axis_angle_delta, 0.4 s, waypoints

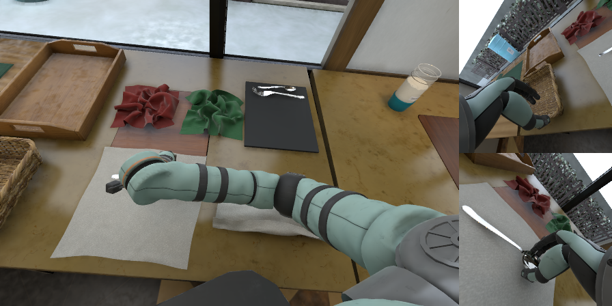R 466 -24 23, 0 0 -100, 90 -43 0, 33, tips 12 16 104, 18 61 106, 3 63 105. L 419 349 182, 0 0 -100, -100 -1 0, 34, tips 13 -16 104, 18 -63 105, 3 -62 105. Base. Head -23 46. Camera 163 -30 550, 49 -27 -83, -38 -92 7

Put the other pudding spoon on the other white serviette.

right position: 0.0 0.0 -0.2; rotation: 0.93 0.06 0.36 0.1; gripper: 1.8; thumb: 0.1 1.3 -0.3; index: -0.1 -0.8 -0.1; middle: 0.0 -0.5 -0.1
left position: 0.0 0.0 0.0; gripper: 3.4; thumb: 0.0 -0.1 0.0; index: 0.0 0.1 0.0; middle: 0.0 0.0 0.0
base: 0.0 0.0 0.0
head: 0.1 0.0
